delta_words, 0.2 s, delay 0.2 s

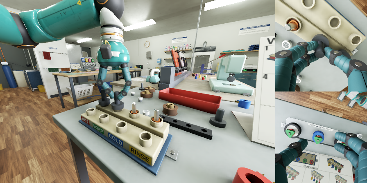R 384 -56 -133, 1 100 1, -96 0 27, 49, tips 0 -34 146, 12 33 147, -12 33 147. L -68 90 278, 0 100 0, -100 0 1, 6, tips 0 12 145, 12 -13 146, -12 -10 145. Base. Camera 186, 0 28 96, 100 0 0

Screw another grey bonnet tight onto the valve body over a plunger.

R right 0 open 1t500499500i500500500m500500500 L right 1 tipaway 0 open 2t500501500i500498500m500498501 B500500500
